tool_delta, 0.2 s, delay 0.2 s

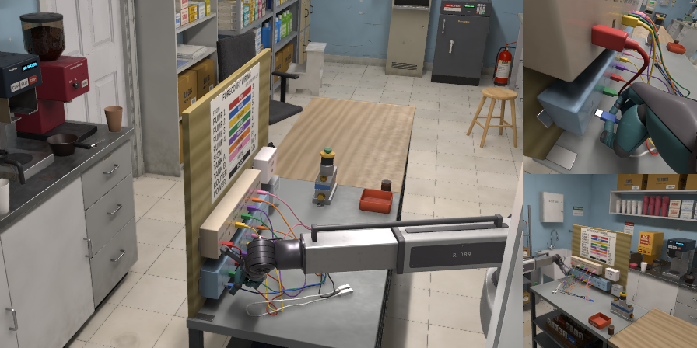R -55 972 1440, -45 89 5, 29 9 95, 0, tips 17 35 105, 19 59 104, 7 32 69, -8 29 63, -18 31 56. Base. Camera 1028, 1 40 92, 100 -2 0

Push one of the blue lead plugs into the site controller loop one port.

R507500502505498503501t502509495i502491495m500500500r500500499l501500501
